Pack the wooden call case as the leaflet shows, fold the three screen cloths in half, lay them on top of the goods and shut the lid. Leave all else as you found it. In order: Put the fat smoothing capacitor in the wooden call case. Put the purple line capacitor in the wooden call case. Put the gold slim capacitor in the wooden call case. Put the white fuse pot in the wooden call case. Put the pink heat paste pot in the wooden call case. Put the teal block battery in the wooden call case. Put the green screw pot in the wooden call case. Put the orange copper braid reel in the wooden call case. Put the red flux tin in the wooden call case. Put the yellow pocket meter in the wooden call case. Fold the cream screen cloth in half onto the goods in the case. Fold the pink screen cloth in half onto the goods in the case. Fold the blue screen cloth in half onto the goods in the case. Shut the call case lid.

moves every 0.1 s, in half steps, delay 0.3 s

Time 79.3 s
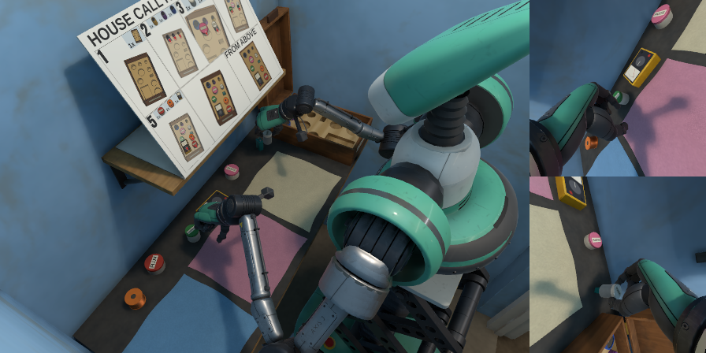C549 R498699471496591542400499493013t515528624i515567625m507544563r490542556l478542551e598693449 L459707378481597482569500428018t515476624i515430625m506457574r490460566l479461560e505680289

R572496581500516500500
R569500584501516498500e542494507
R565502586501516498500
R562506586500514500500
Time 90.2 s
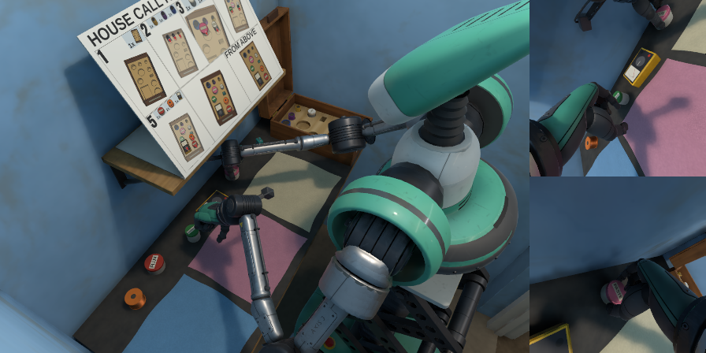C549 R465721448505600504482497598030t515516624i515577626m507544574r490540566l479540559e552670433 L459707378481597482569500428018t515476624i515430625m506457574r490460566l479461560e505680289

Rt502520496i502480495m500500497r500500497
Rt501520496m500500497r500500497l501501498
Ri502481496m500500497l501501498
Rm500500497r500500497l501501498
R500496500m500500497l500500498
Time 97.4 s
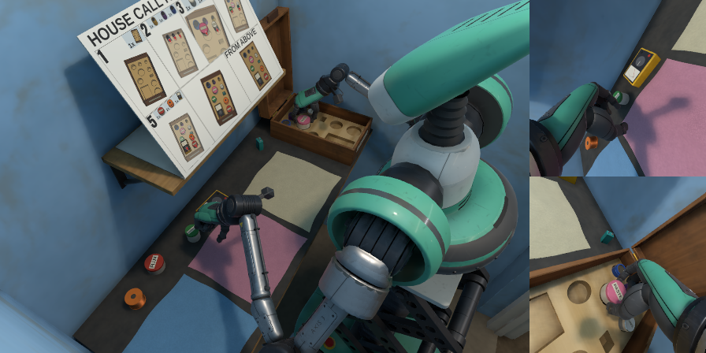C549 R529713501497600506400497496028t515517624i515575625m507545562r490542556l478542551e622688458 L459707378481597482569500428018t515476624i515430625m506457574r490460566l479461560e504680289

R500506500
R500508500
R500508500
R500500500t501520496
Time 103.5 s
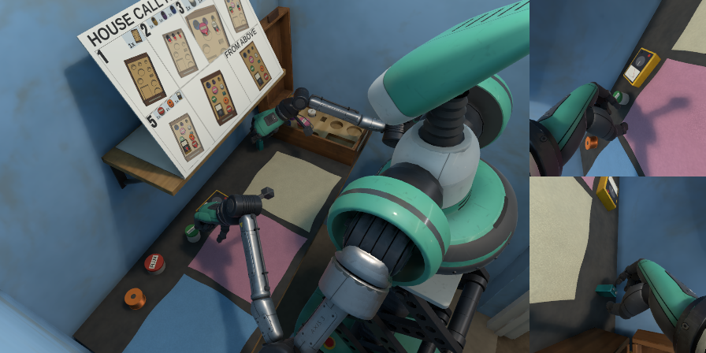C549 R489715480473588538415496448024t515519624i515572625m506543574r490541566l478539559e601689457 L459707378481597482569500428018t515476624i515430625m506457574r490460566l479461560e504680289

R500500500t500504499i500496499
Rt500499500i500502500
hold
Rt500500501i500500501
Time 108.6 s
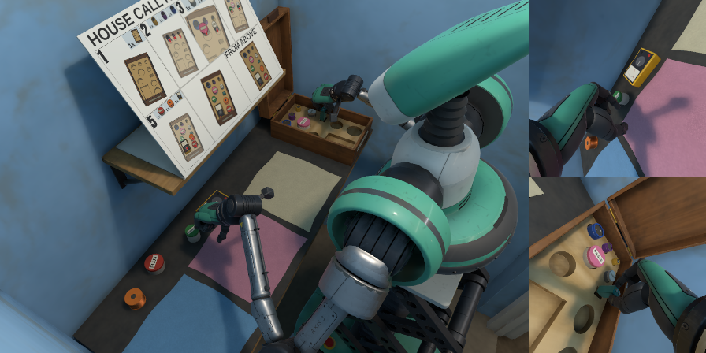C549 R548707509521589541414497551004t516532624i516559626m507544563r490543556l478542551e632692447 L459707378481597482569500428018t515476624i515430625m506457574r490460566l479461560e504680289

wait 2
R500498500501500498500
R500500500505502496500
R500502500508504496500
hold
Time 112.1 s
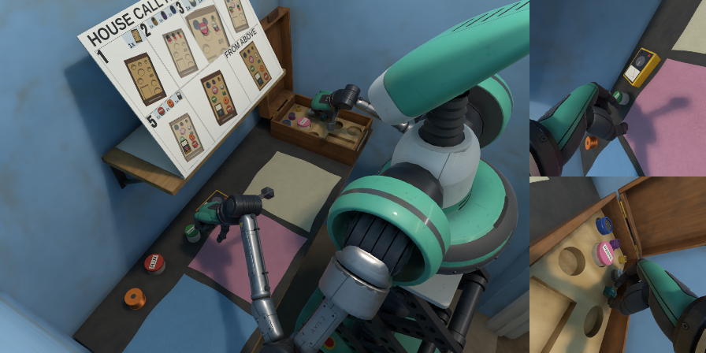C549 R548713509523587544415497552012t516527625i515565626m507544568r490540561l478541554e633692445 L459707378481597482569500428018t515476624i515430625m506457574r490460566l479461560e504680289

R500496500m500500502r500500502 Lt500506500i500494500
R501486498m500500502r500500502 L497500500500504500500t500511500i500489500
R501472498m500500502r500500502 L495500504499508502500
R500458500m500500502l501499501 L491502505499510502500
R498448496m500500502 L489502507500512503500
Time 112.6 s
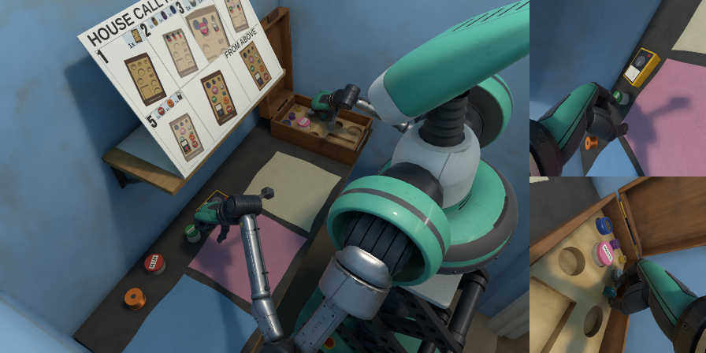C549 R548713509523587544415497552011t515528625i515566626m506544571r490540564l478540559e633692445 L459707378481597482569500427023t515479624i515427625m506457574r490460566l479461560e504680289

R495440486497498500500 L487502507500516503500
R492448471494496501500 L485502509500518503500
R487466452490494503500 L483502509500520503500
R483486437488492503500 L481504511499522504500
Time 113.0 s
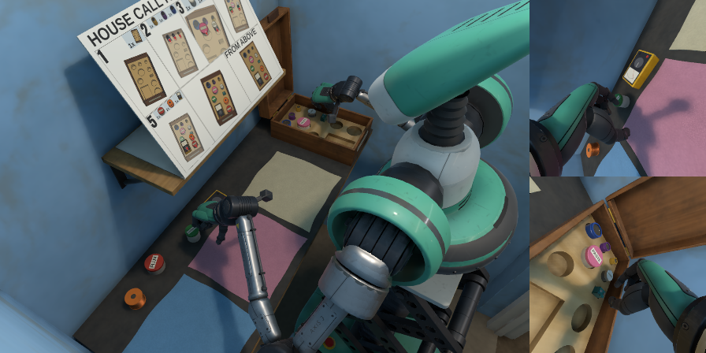C549 R548704508523587544415497552011t515528625i515566626m506543574r490540566l479539560e632692447 L457707379479596483563500422034t515487624i515419625m506457574r490460566l479461560e504679288

R483494431486492505500 L481504511499524504500
R481498430486492505500 L481504511499524504500
R481500430488492506500 L481504511499524504500
R481500430486490505500 L481504511500524503500
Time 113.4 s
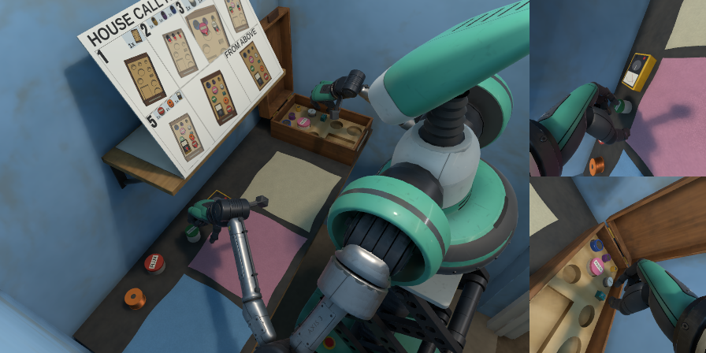C549 R545698499520590540413498549011t515528625i515566626m506543574r490540566l479539560e629692448 L454708381475596486552501415034t515487624i515419625m506457574r490460566l479461560e502677287

R483500431486490505500 L483504509500524503500
R483500431486492505500 L483504509500522503500
R483500431486492505500 L481504511499522504500
R483498431486492505500 L481504511499524504500
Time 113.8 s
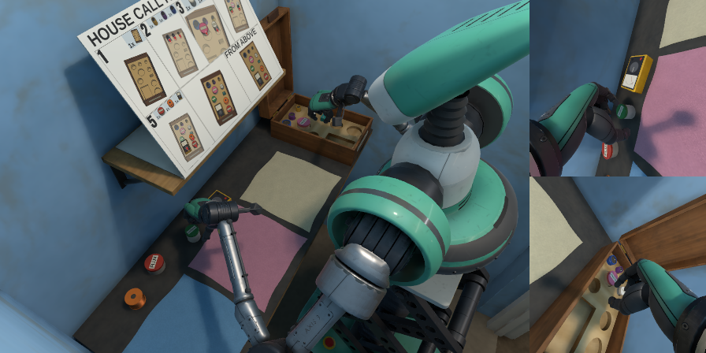C549 R541698482514594531409499542011t515528625i515566626m506543574r490540566l479539560e628694444 L449709384469595490534502406034t515487624i515419625m506457574r490460566l479461560e500674287

R481498430486490505500 L481504511501524506500
R481500433486490505500 L483504509500522503500
R482500438489492504500 L485502509500518503500
R484500445489494504500 L487502507500516503500
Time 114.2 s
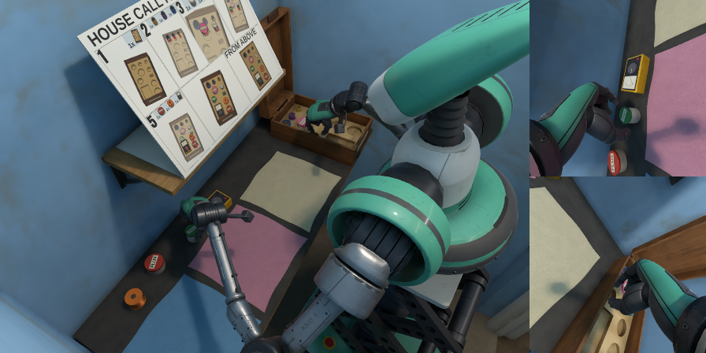C549 R537698468509597523407500537011t515528625i515566626m506543574r490540566l479539560e626697441 L445710386465594495518502402034t515487624i515419625m506457574r490460566l479461560e497672287

R488498453490494503500 L489500507500512503500
R490500464493496502500 L492500504499510502500
R492500478496496502500e491506485 L496500505500506500500
R495500486e494504488 L498502503500504500500
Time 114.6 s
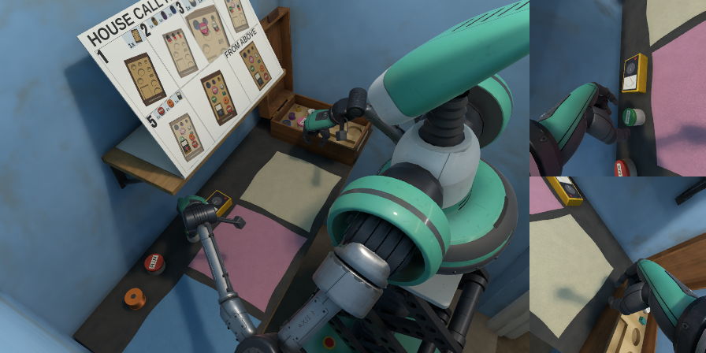C549 R534698455505599516405500532011t515528625i515566626m506543574r490540566l479539560e623699437 L442711388463593500505502400034t515487624i515419625m506457574r490460566l479461560e495671289

hold
hold
hold
hold
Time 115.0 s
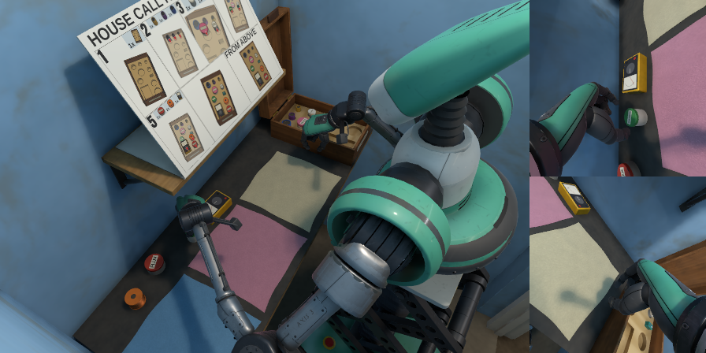C549 R532698450504599514404500529011t515528625i515566626m506543574r490540566l479539560e622700434 L441711389463593501501501400034t515487624i515419625m506457574r490460566l479461560e494671290

L500506497i500501500
L500514497
L500522497t500499500
L500526497t500499500
L500524497
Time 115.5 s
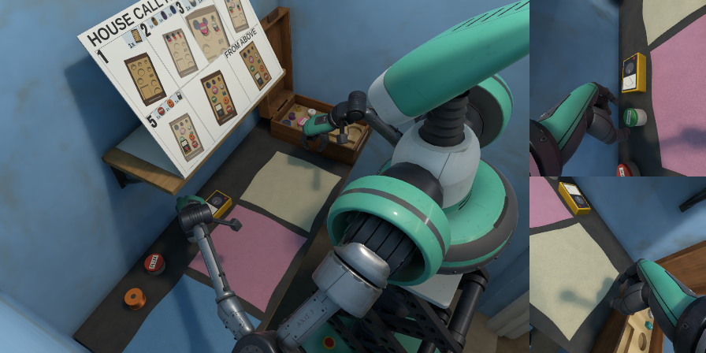C549 R533698450504599513404500529011t515528625i515566626m506543574r490540566l479539560e622700434 L441712389463593501501502400034t515487624i515419625m506457574r490460566l479461560e494671290

L500520497
L500514497
L500510497
L500504500
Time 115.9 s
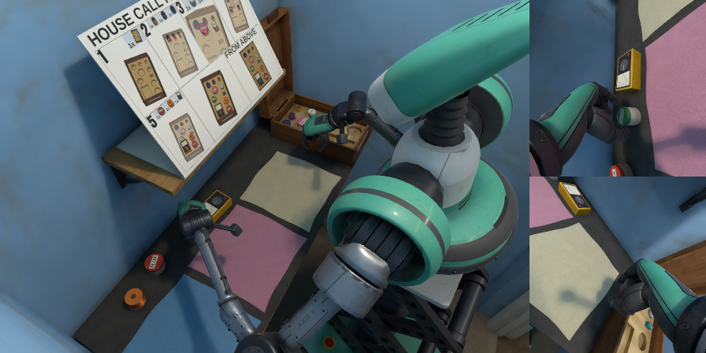C549 R533698450504599514404500529011t515528625i515566626m506543574r490540566l479539560e622700434 L441717388463593501501502400033t515487624i515420625m506457574r490460566l479461560e495672289

hold
hold
hold
Lt500495500i500505500
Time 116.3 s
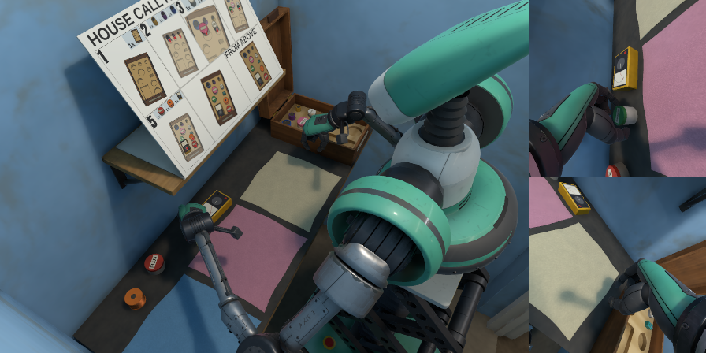C549 R533698450504599514404500529011t515528625i515566626m506543574r490540566l479539560e622700434 L441719388463593501501502400033t515487624i515420625m506457574r490460566l479461560e496672289

hold
Li500505500
Lt500496500i500504500
Lt500496500i500504500
Lt500496500i500504500
Lt500496500i500504500
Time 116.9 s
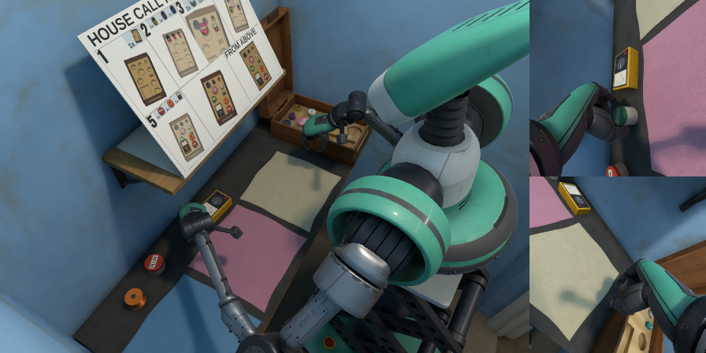C549 R533698450504599514404500529011t515528625i515566626m506543574r490540566l479539560e622700434 L441719388463593501501502400027t515482624i515425625m506457574r490460566l479461560e496672289

Lt500495499i500505499m500500499
Lt501489498i501511498m500500497r500500497l500499498
Lt501483496i502516496l501500497
Lm500500497r500500497l501499497
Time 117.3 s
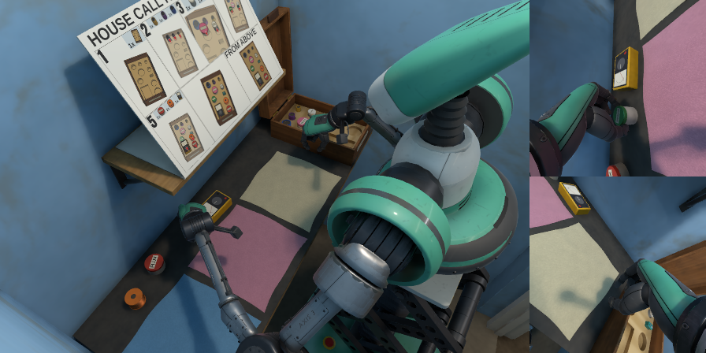C549 R533698450504599514404500529011t515528625i515566626m506543574r490540566l479539560e622700434 L441719388463593501501502400023t515480625i515428625m506457574r490460566l479461560e496672289

Lt501483496i502517496m500500497r500500497l501499497
Lm500500497r500500497
Lm500500497r500500497l500500498
Lm500500497r500500497l500500498
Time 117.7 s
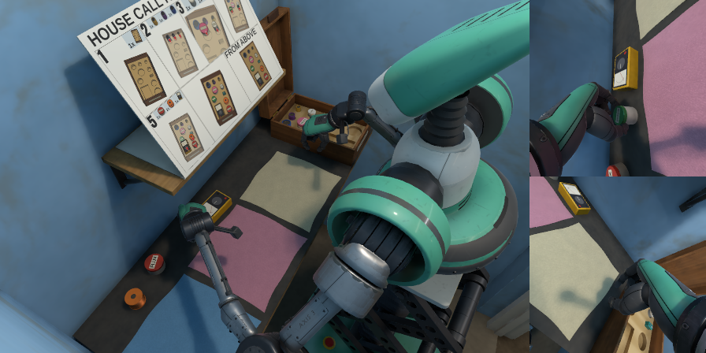C549 R533698450504599514404500529011t515528625i515566626m506543574r490540566l479539560e622700434 L441719388463593501501502400020t515478624i516429625m506457571r490460563l479461556e496672289

L500496500
L500490500m500500497r500499498l500499498
L500478500
L500466500
L504456498m500499498r499499499l500499499
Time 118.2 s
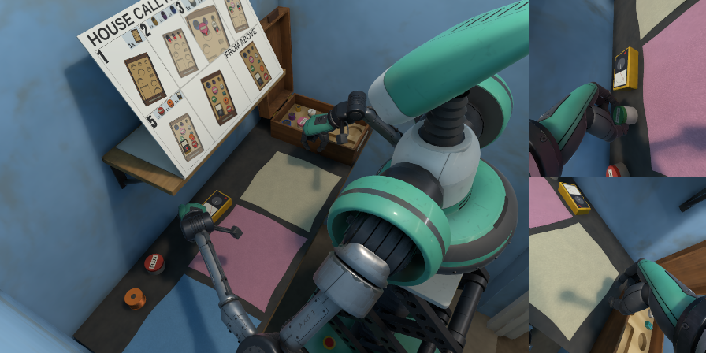C549 R532698450504599514404500529011t515528625i515566626m506543574r490540566l479539560e622700434 L441718388463593501501501400020t515478624i516429625m506457566r490460559l479460553e496672289

L510452497
L521456496
L531466493r500499499l500500499
L535480491
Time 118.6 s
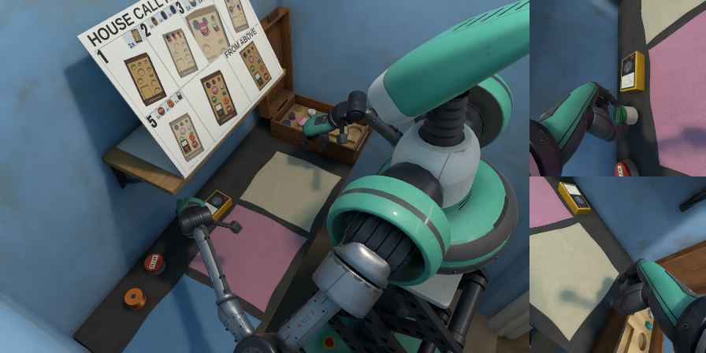C549 R532698450504599514404500529011t515528625i515566626m506543574r490540566l479539560e622700434 L441711388463593501501502400020t515478624i516429625m506456563r490459557l478459552e495670289

L526488492
L516492495
hold
hold
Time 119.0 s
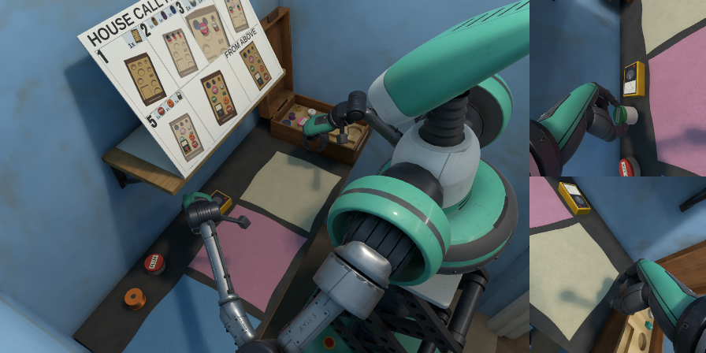C549 R533698450504599514404500529011t515528625i515566626m506543574r490540566l479539560e622700434 L447705386462593501501502400021t515478624i516429625m506456563r490458556l478458551e495667285

hold
B500500497
B499499489
B497498476
B496496463
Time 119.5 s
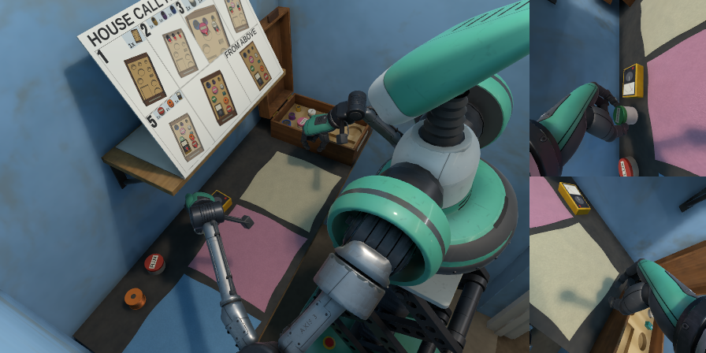C549 R532698450504599514404500529011t515528625i515566626m506543574r490540566l479539560e622700434 L448705386463593501501502400021t515478624i516429625m506456563r490458556l478458551e495666284

B495495451
B494494441
B493494432
B492493426
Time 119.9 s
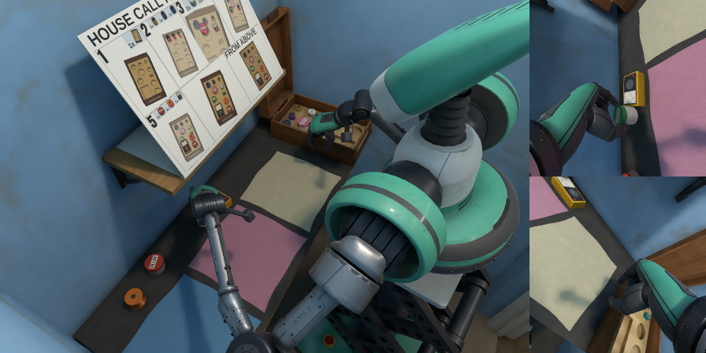C549 R539698453505599513406500535011t515528625i515566626m506543574r490540566l479539560e627700432 L451705394463593503495502400021t515478624i516429625m506456563r490458556l478458551e492666290

B492493422
B492493420
B492493420
B492493423
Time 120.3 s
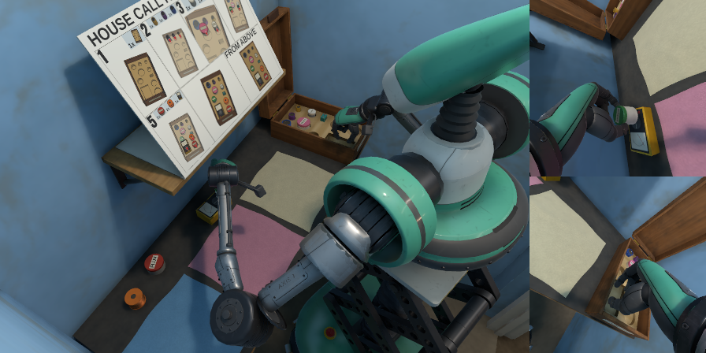C549 R561698461507599512415500552011t515528625i515566626m506543574r490540566l479539560e644700423 L463705420464593510476502403021t515478624i516429625m506456563r490458556l478458551e484666309

B492493429
B493494436
B494494445
B496496455
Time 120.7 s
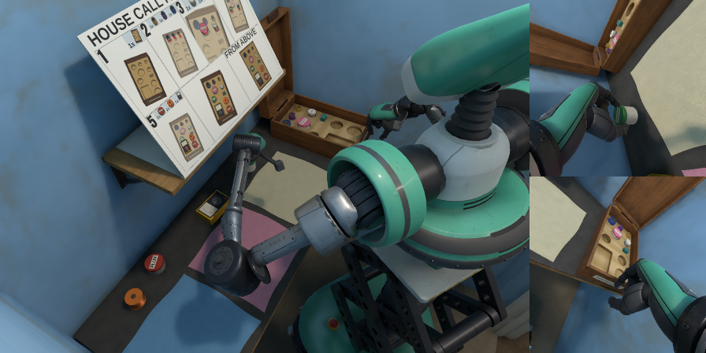C549 R589698464510599510429500570011t515528625i515566626m506543574r490540566l479539560e661700409 L484705447467593518455501411021t515478624i516429625m506456563r490458556l478458551e479666334

B497497467
B498498480
hold
hold
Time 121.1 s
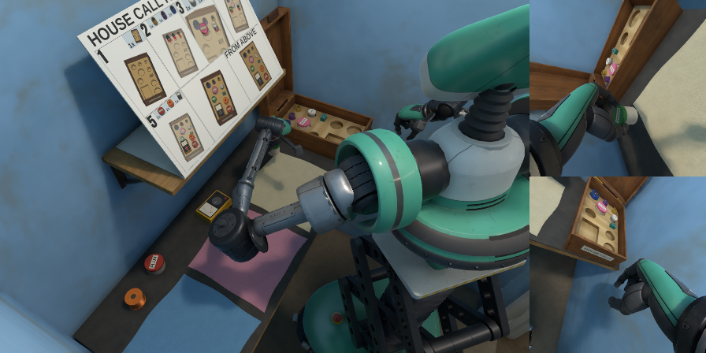C549 R609698463511599508441500581011t515528625i515566626m506543574r490540566l479539560e671700396 L503704462471593523441501420021t515478624i516429625m506456563r490458556l478458551e479666353

hold
L500500500
hold
hold
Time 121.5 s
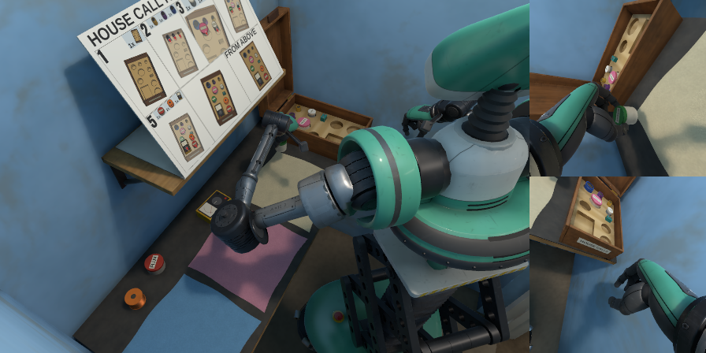C549 R613698462511599508444500583011t515528625i515566626m506543574r490540566l479539560e673700393 L508704465472593524438501422021t515478624i516429625m506456563r490458556l478458551e480666357

E504500
E524500
E556500
E589500
E611500
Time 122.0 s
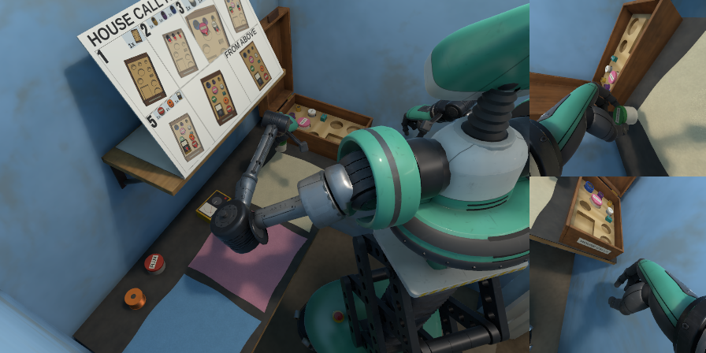C549 R613698462512599508444500583011t515528625i515566626m506543574r490540566l479539560e673700394 L508705465472593524438502422021t515478624i516429625m506456563r490458556l478458551e480666356

E615500
E598500
E565500
hold
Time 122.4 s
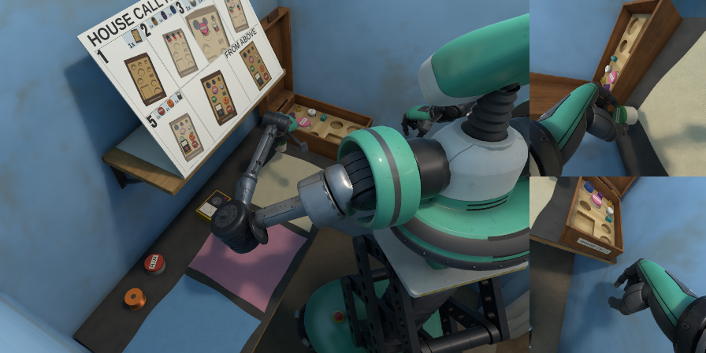C549 R613698462512599508444500583011t515528625i515566626m506543574r490540566l479539560e673700394 L508705465472593524438502422021t515478624i516429625m506456563r490458556l478458551e480666356

hold
hold
hold
hold
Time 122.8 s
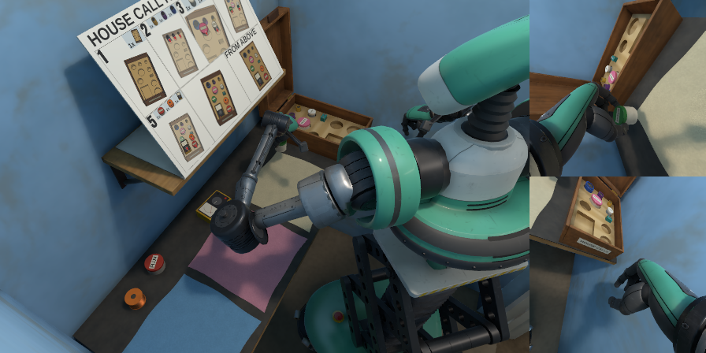C549 R613698462512599508444500583011t515528625i515566626m506543574r490540566l479539560e673700394 L508705465472593524438502422021t515478624i516429625m506456563r490458556l478458551e480666356

hold
L508494503500494500500
L514486508500486500500
L523478512500480500500
L530474517500474500500
L535470520500468500500
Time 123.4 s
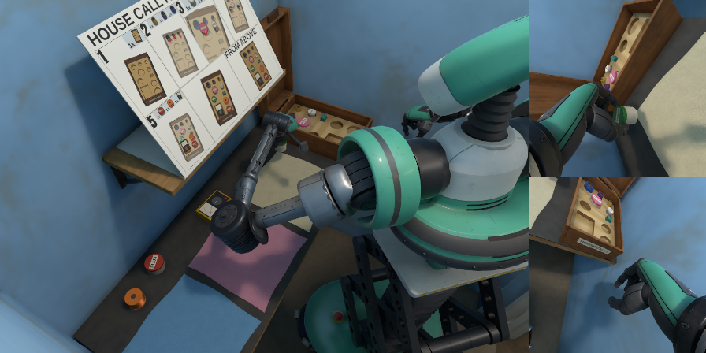C549 R613698462512599508444500583011t515528625i515566626m506543574r490540566l479539560e673700394 L508704466471593524439502421021t515478624i516429625m506456563r490458556l478458551e480667357

L538470523500466500500
L541470522500466500500
L541474525500466500500
L542484531500466500500
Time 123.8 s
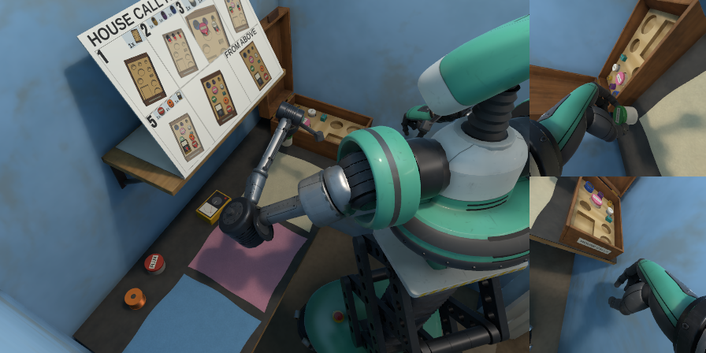C549 R613698462512599508444500583011t515528625i515566626m506543574r490540566l479539560e673700394 L513700468468593519451502413021t515478624i516429625m506456563r490458556l478458551e484672364

L544494534500466500500
L546498538500466500500
L546498538500466500500
L546498538500466500500
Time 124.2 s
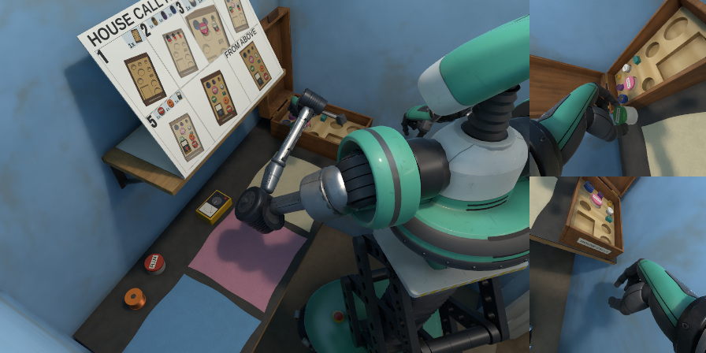C549 R613698462512599508444500583011t515528625i515566626m506543574r490540566l479539560e673700394 L522694474465593510478502403021t515478624i516429625m506456563r490458556l478458551e492679378

L545504537502468501500
L538524533502472501500
L531546525500478500500
L517558515500488500500
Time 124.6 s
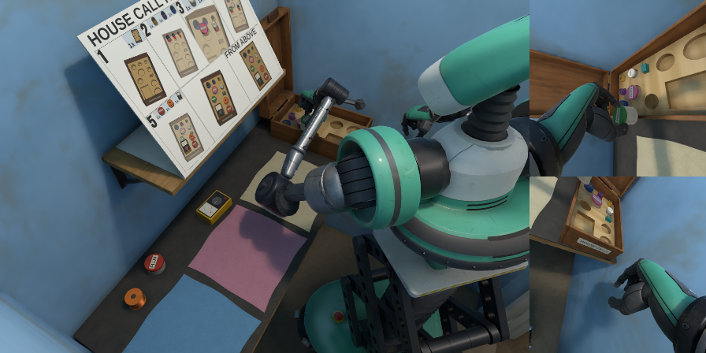C549 R613698462512599508444500583011t515528625i515566626m506543574r490540566l479539560e673700394 L531694482464593501502501400021t515478624i516429625m506456563r490458556l478458551e505682393

L506556505
L500542500
L498526499
L498510499
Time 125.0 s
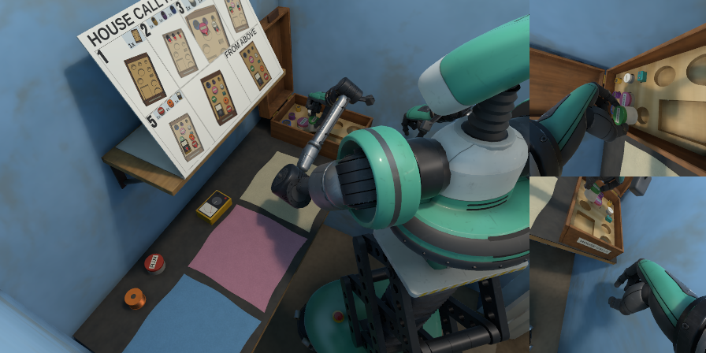C549 R613698462512599508444500583011t515528625i515566626m506543574r490540566l479539560e673700394 L537702487464593495518502402021t515478624i516429625m506456563r490458556l478458551e514684399

hold
hold
hold
L503502500
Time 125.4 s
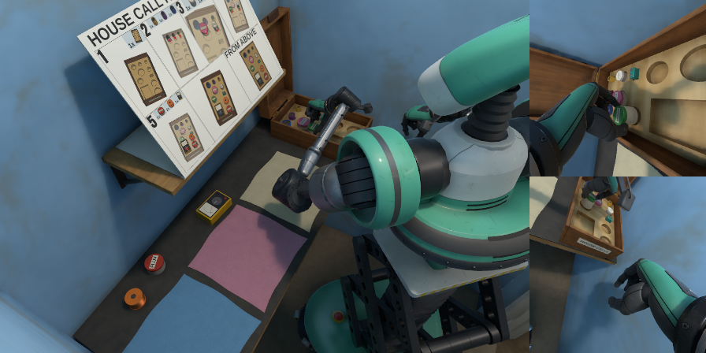C549 R613698462512599508444500583011t515528625i515566626m506543574r490540566l479539560e673700394 L537709487463593495518502402021t515478624i516429625m506456563r490458556l478458551e514685396

L504504498
L504506498
L501504498
L500506500
L500508500
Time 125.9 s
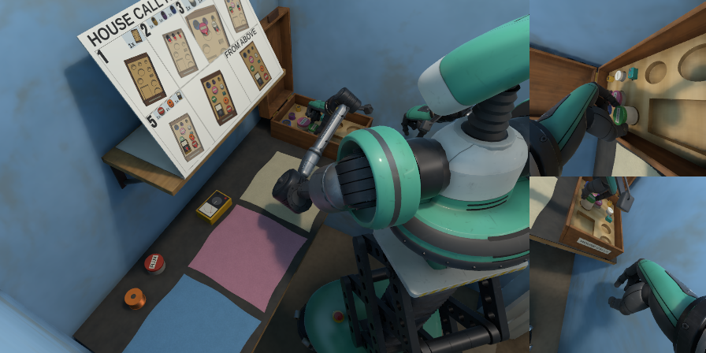C549 R613698462512599508444500583011t515528625i515566626m506543574r490540566l479539560e673700394 L538709487464593495518502402021t515478624i516429625m506456563r490458556l478458551e514686396

L500510500
L500510500
L500510500
L501510498
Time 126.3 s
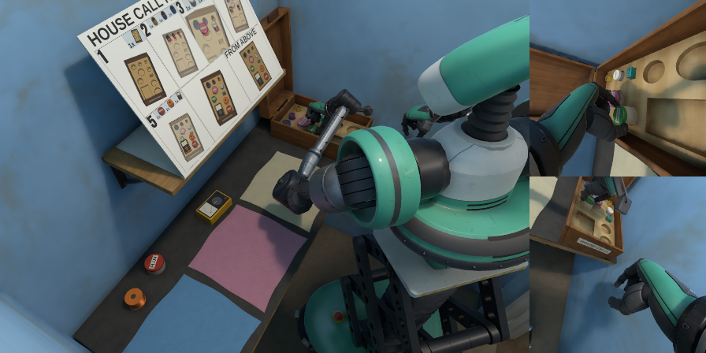C549 R613698462512599508444500583011t515528625i515566626m506543574r490540566l479539560e673700394 L538711487464593495518502402021t515478624i516429625m506456563r490458556l478458551e514686396

L501508498
L500508500
L500510500
L500510500
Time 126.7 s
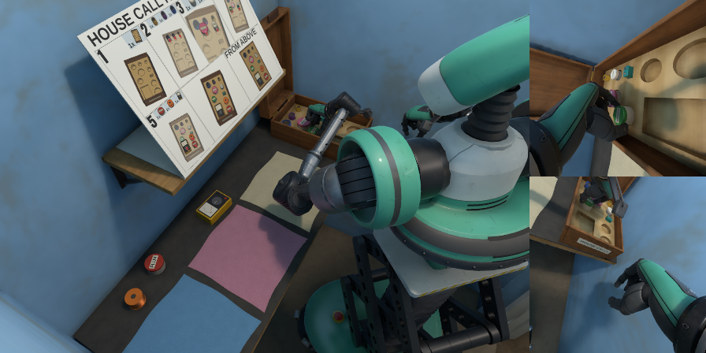C549 R613698462512599508444500583011t515528625i515566626m506543574r490540566l479539560e673700394 L538713487464593495518502402021t515478624i516429625m506456563r490458556l478458551e515687395

hold
hold
Lt500488498i501513497r500499500
Lt500496499i500505499
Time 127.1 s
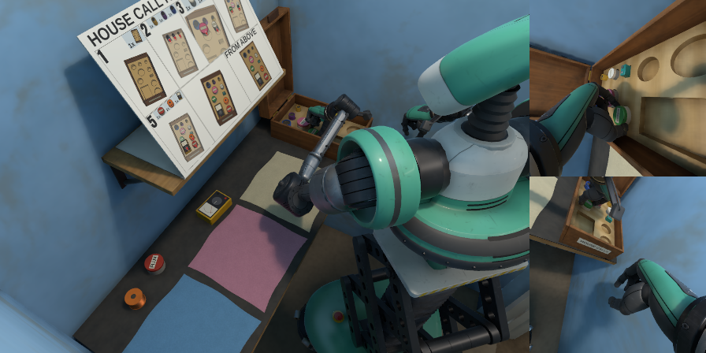C549 R613698462512599508444500583011t515528625i515566626m506543574r490540566l479539560e673700394 L538715487464593495518502402021t515478624i516429625m506456563r490458556l478458551e515687395

Lt500501500i500499500r500501500
Lt500501500r500501500
Lt500501500i500498500
Lt500502500i500498500
hold
Lm500500501
Li500499500m500501505r500502503l500501501
Lt500501500m500502507r500501506l501502505
Li500499500m500501507r500501505l501501504
Lm500500506r500500503l501501506
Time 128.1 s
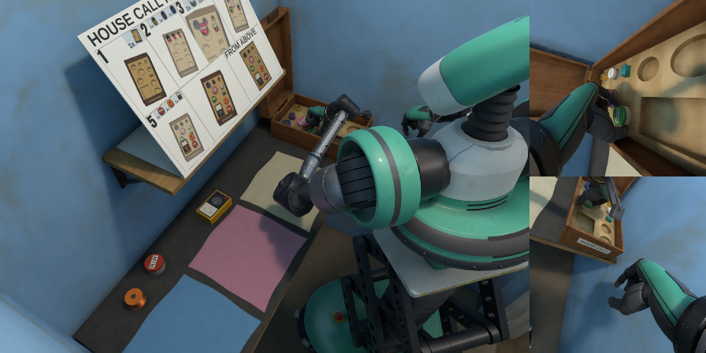C549 R613698462512599508444500583011t515528625i515566626m506543574r490540566l479539560e673700394 L538715487464593495518502402026t515482624i515425625m506456563r490458556l478458551e515687395

Lm500499504r500500502
L500498500r500500502l500501504
L500484500r500500502l500500502
L500468500m500500501r500500502
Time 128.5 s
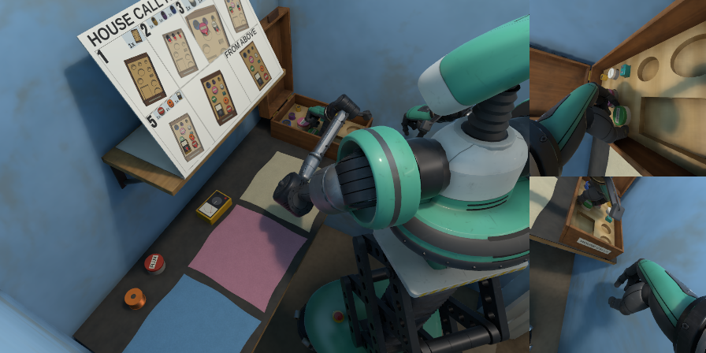C549 R613698462512599508444500583011t515528625i515566626m506543574r490540566l479539560e673700394 L538715487464593495518502402026t515482624i515424625m506457572r490460562l479460557e515687395

L501448498r500500502
L495434496500498500500
L467434484501494498500
L439446468504488495500
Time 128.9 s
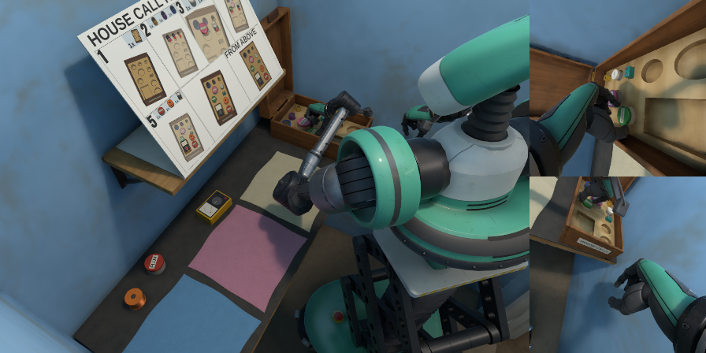C549 R613698462512599508444500583011t515528625i515566626m506543574r490540566l479539560e673700394 L538711487464593495518502402027t515482624i515424625m506457574r490460565l478461559e515687395

L416470456505484494500e447496457
L405490451505482494500e442496441
L402500448505482494500e443498432
L404502445505482494500
